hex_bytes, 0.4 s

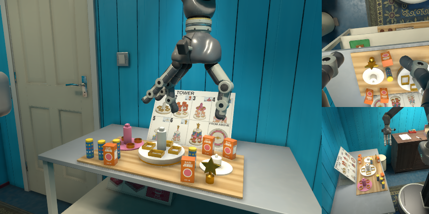R 83 100 507, -1 100 0, -86 -1 51, 97, tips 0 -67 176, 30 124 158, 0 53 178, -30 124 158. Camera 393, 0 19 98, 100 -1 0

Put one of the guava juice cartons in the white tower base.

584937B907E681472086D8008878008008008008007A9800800800800
